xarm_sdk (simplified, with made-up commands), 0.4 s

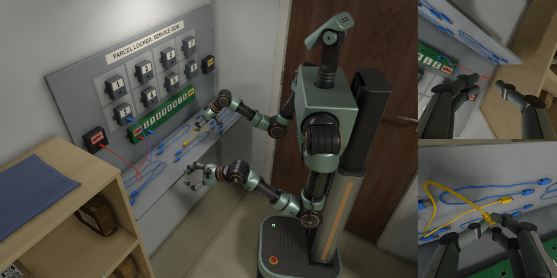R 601 -231 904, 61 3 -79, 34 89 30, 0, tips 0 -6 142, 12 13 146, -12 -5 142. L 553 214 978, 90 -17 -40, -1 91 -41, 26, tips 0 22 145, 12 -22 147, -12 -21 146. Base. Camera 281 1025 1849, 16 -76 -62, -98 -17 -5
right.set_servo_cartesian([601.5, -231.3, 903.6, 159.2, 32.2, 147.7])
right.set_gripper_position(0)
right.move_thumb(0.0, -6.3, 141.8)
right.move_index(11.5, 12.9, 145.6)
right.move_middle(-11.5, -4.6, 142.2)
left.set_servo_cartesian([552.8, 213.8, 977.8, -134.2, 55.1, -139.0])
left.set_gripper_position(178)
left.move_thumb(0.0, 22.2, 145.1)
left.move_index(11.5, -21.7, 146.5)
left.move_middle(-11.5, -21.1, 146.2)
base.move(0.0, 0.0, 0.0)

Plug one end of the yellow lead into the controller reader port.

right.set_servo_cartesian([569.6, -199.3, 917.0, 155.4, 35.9, 162.7])
right.move_thumb(0.0, 18.0, 126.4)
right.move_index(11.5, -15.7, 130.1)
right.move_middle(-11.5, -22.2, 130.4)
left.set_servo_cartesian([552.9, 213.9, 977.8, -134.2, 55.1, -139.1])
left.move_thumb(0.0, 22.3, 145.1)
left.move_index(11.5, -21.6, 146.3)
left.move_middle(-11.5, -21.4, 146.3)
base.move(0.2, -0.1, 0.0)
